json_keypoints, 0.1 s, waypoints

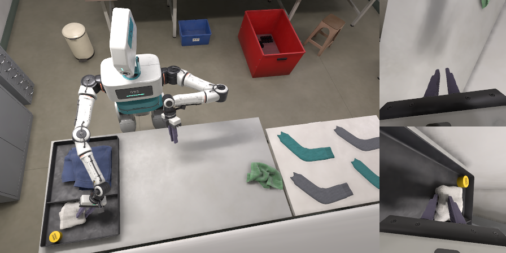R 708 -390 37, 30 -63 -71, -8 -76 64, 33. L 410 184 190, 53 4 -85, 75 45 49, 19. Base. Camera 936 88 1429, -43 15 -89, 20 98 7
{"right": {"points": [671.4, -313.6, 122.7, 709.8, -369.3, 20.1, 705.5, -409.8, 54.2]}, "left": {"points": [346.7, 179.2, 292.3, 424.4, 193.4, 199.8, 395.3, 175.6, 180.9]}, "base": [0.0, 0.0, 0.000]}

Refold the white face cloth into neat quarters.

{"right": {"points": [671.3, -313.8, 119.9, 709.4, -373.2, 20.4, 705.9, -406.1, 48.1]}, "left": {"points": [345.5, 180.2, 291.6, 424.0, 194.2, 199.8, 395.0, 176.5, 180.6]}, "base": [0.3, 0.0, 0.000]}
